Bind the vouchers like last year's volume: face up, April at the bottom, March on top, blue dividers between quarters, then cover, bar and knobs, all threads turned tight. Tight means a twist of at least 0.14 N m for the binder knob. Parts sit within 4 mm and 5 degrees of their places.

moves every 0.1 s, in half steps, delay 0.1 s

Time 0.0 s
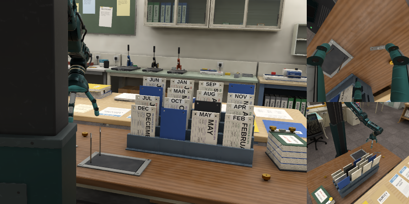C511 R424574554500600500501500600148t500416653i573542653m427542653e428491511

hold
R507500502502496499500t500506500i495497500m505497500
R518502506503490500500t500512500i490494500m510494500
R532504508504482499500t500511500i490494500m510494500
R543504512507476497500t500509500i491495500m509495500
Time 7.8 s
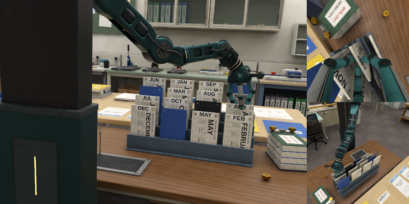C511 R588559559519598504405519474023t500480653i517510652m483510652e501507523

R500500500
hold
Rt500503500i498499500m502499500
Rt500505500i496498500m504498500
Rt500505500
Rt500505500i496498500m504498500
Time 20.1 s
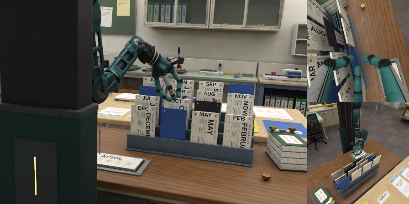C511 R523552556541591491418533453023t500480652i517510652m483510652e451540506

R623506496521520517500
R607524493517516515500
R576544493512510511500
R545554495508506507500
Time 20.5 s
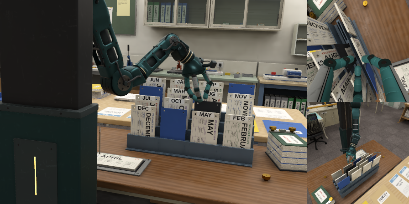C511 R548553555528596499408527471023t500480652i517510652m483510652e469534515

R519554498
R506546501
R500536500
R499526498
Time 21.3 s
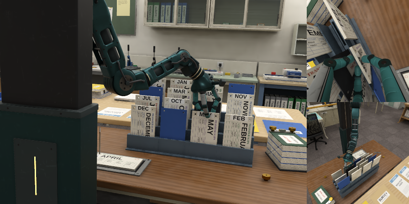C511 R554567555525597502407525474023t500480652i517510652m483510652e470534513

Rt500505500i496498500m504498500
R501500502
Ri496498500m504497500
Rt500505500i496498500m505497500
Rt500505500i496498500
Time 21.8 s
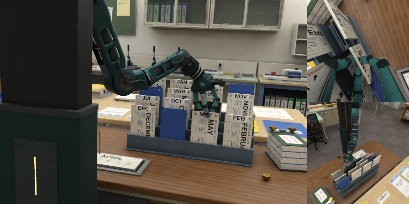C511 R554567555525597502407525474014t500485652i514508652m486508653e470534513

R500498500i498499500m505497500
Rt500505500i500500499m505497500
Rt500506499i500500499m505497499
Rt500506500m506497499
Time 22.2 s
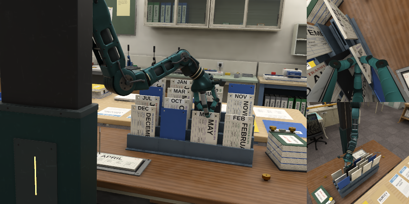C511 R554567555525597502407525474008t500490653i514508653m491505653e470534513

Rt500501499i497498499m503498499
Rt500508495i486492493m512493492
Rt500517489i476486485m522487483
Rt500522485i470483478m528484476
hold
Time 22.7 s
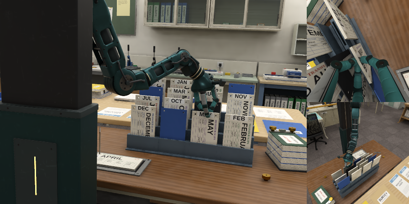C511 R554567555525597502407525474003t500493652i513508653m494503652e470534513

hold
Rt500520487
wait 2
R500496500
R500484500e499484498
R500474500e499472498
R500474500e499474498
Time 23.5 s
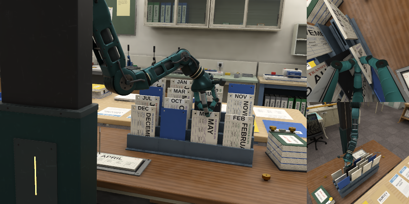C511 R554566555525597502407525474001t500494651i513507652m495503652e470533513

Re499488498
hold
hold
R500498500
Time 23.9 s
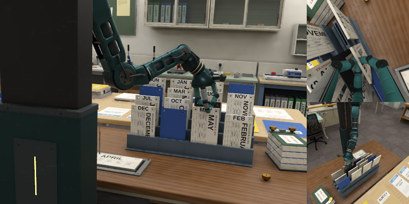C511 R554563555525597502407525474001t500494651i513507652m495503652e470529513

hold
R500496500
R500482500
R498464501
R500444500
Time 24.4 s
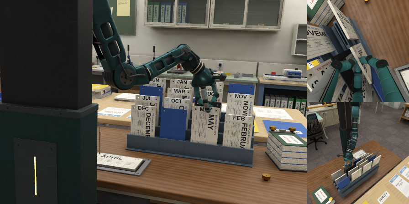C511 R554561555525597502407525474001t500494651i513507652m495503652e471529514

R496432498499500498500
R477434493491498489500
R450446489481496479500
R420478487470492473500m526485478
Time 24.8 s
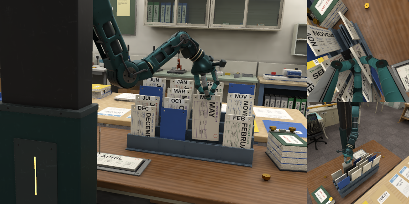C511 R552548554529596500408528473001t500494651i513507652m495503652e472528515

R399508489463486470500
R392528490462482472500
R393532488462478474500
R398532485461476477500
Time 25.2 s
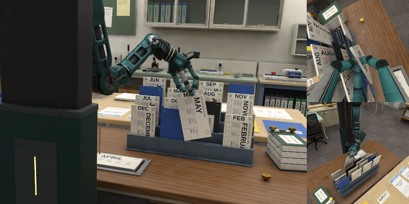C511 R533548552549585482418538457001t500494651i513507652m495503651e454534508

R399534483461476477500
R399534483461476480500
R398536482461474480500
R399536483459474481500
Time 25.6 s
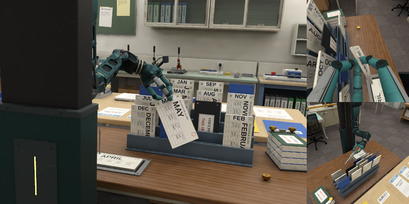C511 R512554548567568470435535433001t500494651i513507652m495503651e442536492

R399536483459474481500
R401536482461474483500
R403536481461476483500
R404536482459476481500
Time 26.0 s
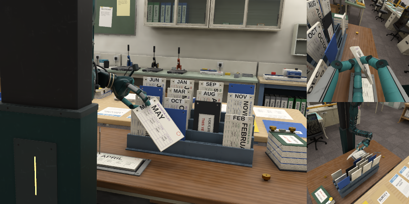C511 R490560544582548469455521413001t500494651i513507652m495503651e445535482

R404536482458476483500
R405536481459476484500
R408536481459476484500
R412538483459476484500
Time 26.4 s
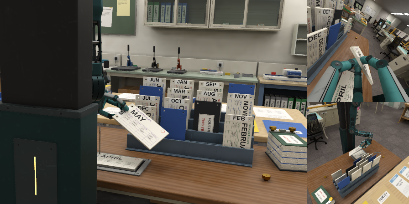C511 R470567541593526475475499403001t500494651i513507652m495503651e449535486

R416538485457478485500
R424536489459480487500
R435534493463482489500
R455532498465484492500
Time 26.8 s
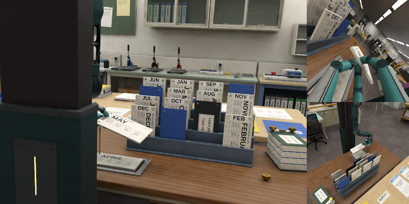C511 R453574538599509488491472404001t500494651i513507652m495503651e443536494

R471532503471488495500
R485534504482494499500
R493534503490498500500
R498522501
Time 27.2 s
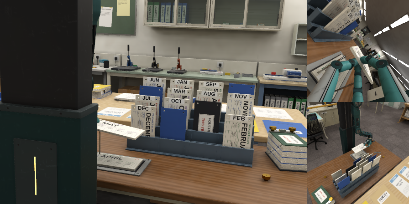C511 R446581539600503497499454411001t500494651i513507652m495503651e437536498

hold
hold
hold
R500500500500498500500
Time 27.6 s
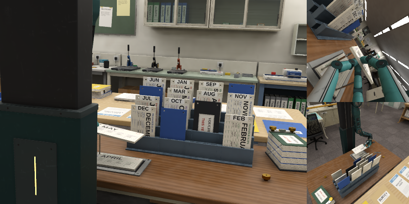C511 R445584539600503497499453412001t500494651i513507652m495503651e435536499

R500502500500496497500
R497504500501494494500
R497508500500494497500
R500510500
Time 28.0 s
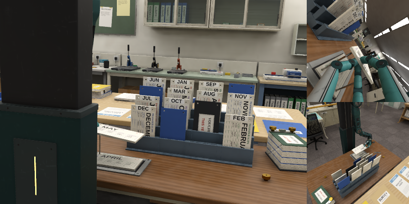C511 R445584539600501500501453412001t500494651i513507652m495503651e434536499

R500510500501500504500
R500508500503502507500
hold
hold
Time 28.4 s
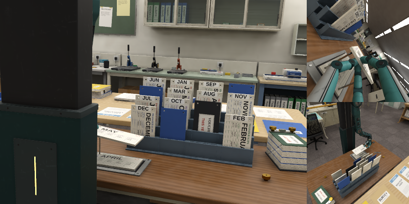C511 R445586539600504501503454411001t500494651i513507652m495503651e434536499

hold
R500504500
R500514500e502516499
R500524500e505528496
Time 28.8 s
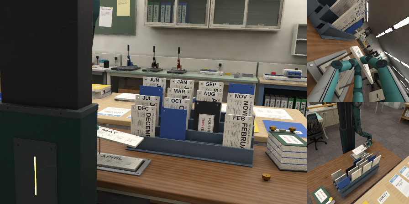C511 R445587539600505501503454411001t500494651i513507652m495503651e434536499

R500522500e506528498
R500510500
hold
hold
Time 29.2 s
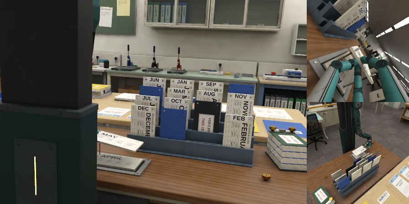C511 R445591539600505501503454411001t500494651i513507652m495503651e435541499

R500516500498498501500
R500532500
R500542500501500502500
R500546500501500504500
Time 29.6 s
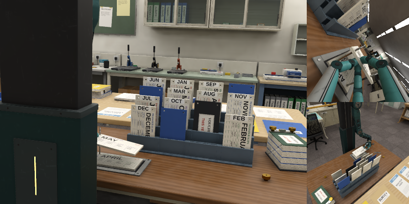C511 R445595539600505501504454411001t500494651i513507652m495503651e433540500

R500546500502500506500
R500540500501500507500
R500526500503500510500
R502514499503500513500
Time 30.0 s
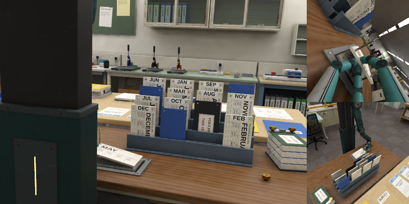C511 R445604539600509501505455411001t500494651i513507652m495503651e424538504

R502506499504500515500
R502502499503500513500
hold
hold
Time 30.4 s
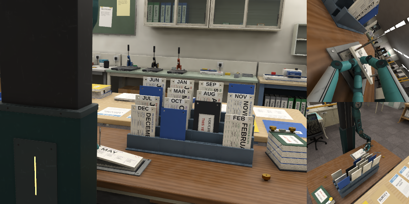C511 R445606539598519502510458410001t500494651i513507652m495503651e430539501

hold
R488500504501500502500t500517489i474485482m523487481
R475498507501500504500t500505495i485492491m510494491
R460486514503502507500t500492500i499499498m494503499
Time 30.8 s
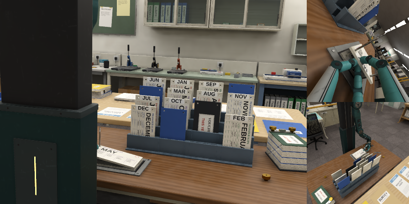C511 R444606539598519501509458410001t500494651i513507652m495503651e430539501

R445472524508502509500t500487501i504502500m488507501
R449450539513508513500i505503500m488507502
R468432549520514515500m492505502
R501414558528522519500
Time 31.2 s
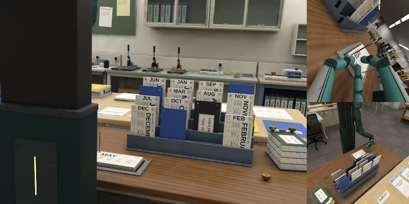C511 R434598545596527499509466407020t500481652i516509652m484509652e428539503

R530404566533526519500
R550402568537530517500
R559404568538532516500
R565406568537530514500
